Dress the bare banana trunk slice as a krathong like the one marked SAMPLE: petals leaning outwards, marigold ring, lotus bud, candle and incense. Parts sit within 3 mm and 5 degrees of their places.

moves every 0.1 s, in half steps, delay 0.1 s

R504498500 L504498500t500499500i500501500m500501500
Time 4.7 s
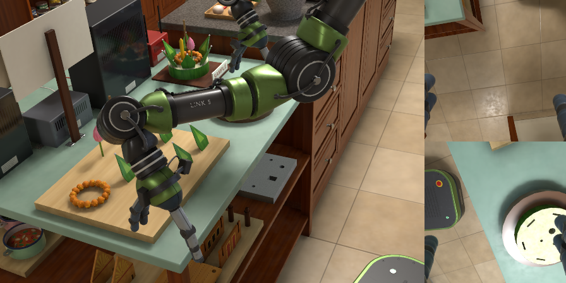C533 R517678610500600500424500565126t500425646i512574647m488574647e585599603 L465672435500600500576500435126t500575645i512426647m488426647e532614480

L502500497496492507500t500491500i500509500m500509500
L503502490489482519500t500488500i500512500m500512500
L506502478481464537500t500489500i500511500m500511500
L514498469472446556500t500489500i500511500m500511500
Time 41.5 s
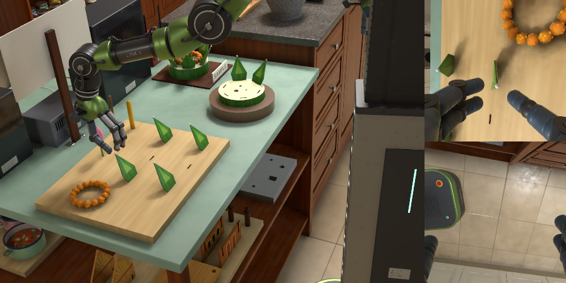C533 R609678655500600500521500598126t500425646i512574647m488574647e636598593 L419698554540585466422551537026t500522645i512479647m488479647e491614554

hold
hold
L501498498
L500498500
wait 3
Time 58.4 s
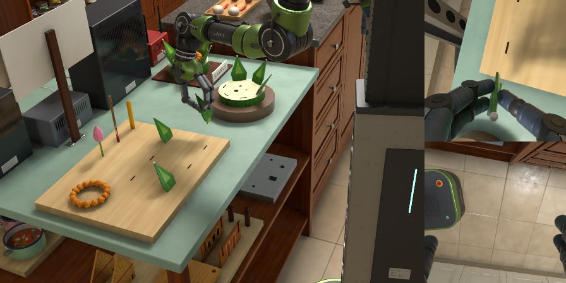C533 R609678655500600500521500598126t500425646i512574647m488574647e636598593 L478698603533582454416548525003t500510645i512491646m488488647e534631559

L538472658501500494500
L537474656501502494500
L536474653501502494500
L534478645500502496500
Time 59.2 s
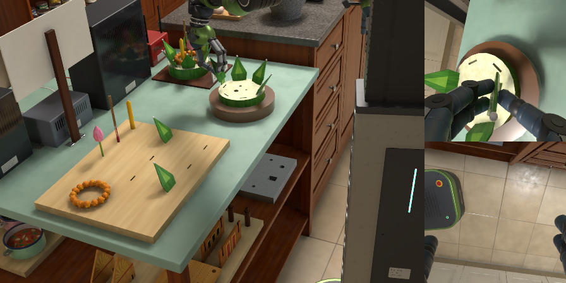C533 R609678656500600500521500598126t500425646i512574647m488574647e636599592 L490693652537580452419553526003t500510645i512491646m488488647e520610600

L506516513
hold
hold
hold
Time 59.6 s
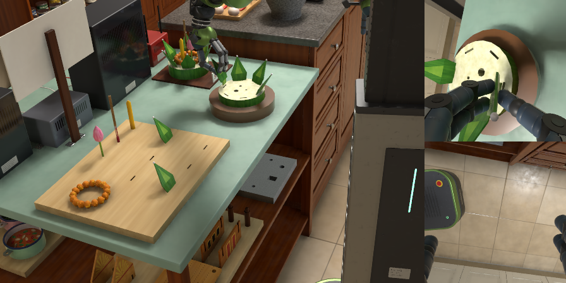C533 R609678655500600500521500598126t500425646i512574647m488574647e636599592 L490695654537580453419553526003t500510645i512492646m488489647e519607603

hold
L502500497
L500504496
L500508496
L501510494
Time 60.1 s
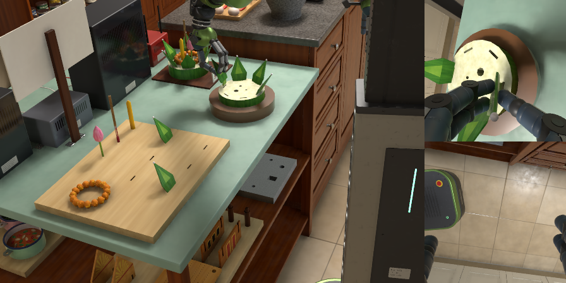C533 R609678656500600500521500598126t500425646i512574647m488574647e636599592 L490696654537580453419553526003t500510645i512492646m488489647e519607604

L502510497
L502510497
L502510497
L503510495
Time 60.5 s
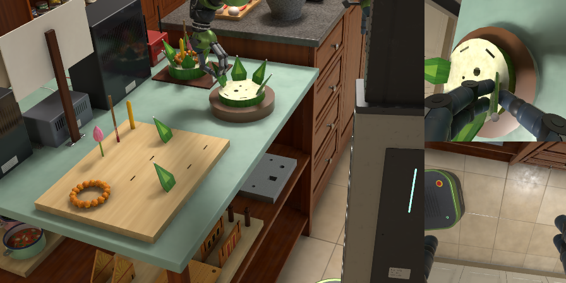C533 R609678656500600500521500598126t500425646i512574647m488574647e636599592 L490699654537580453419553526003t500510645i512492646m488489647e518604606

L502510497
L502510497
L503508495
hold
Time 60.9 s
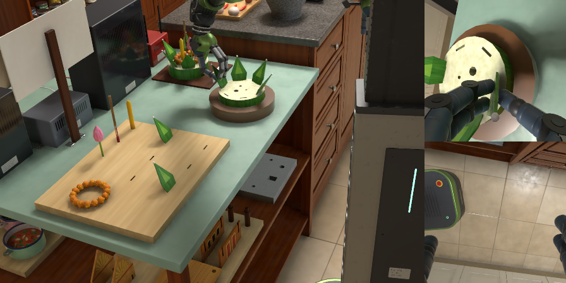C533 R609678655500600500521500598126t500425646i512574647m488574647e636599592 L490701654537580453419553526003t500510645i512492646m488489647e516600609

hold
hold
hold
L503494495
hold
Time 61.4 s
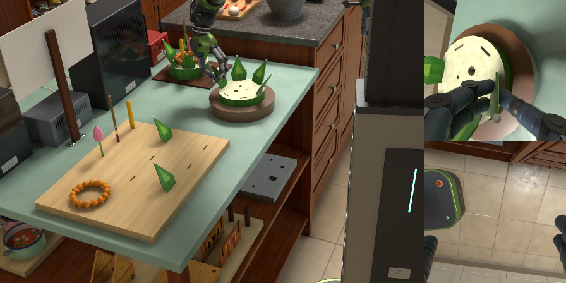C533 R609678655500600500521500598126t500425646i512574647m488574647e636599592 L490701654537580453419553526003t500510644i512492646m488488646e515597612

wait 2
Lt500491497i500509497m500510497
Lt500496499i500504499m500504499
Lt500501500i500499500m500499500
Lt500502500i500498500m500498500
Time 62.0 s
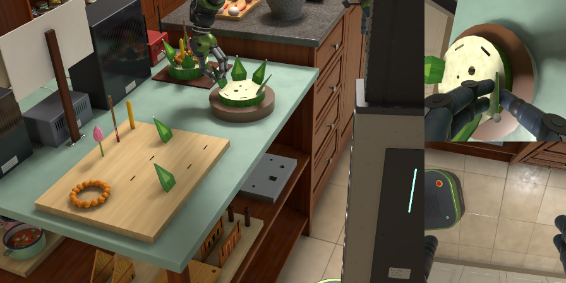C533 R609678655500600500521500598126t500425646i512574647m488574647e636599592 L490701654537580453419553526004t500510645i512491646m488488647e515597611

Lt500503499i500497499m500497499
L504496493t500503500i500496500m500497500
Lt500503500i500497500m500497500
Li500496500m500499500
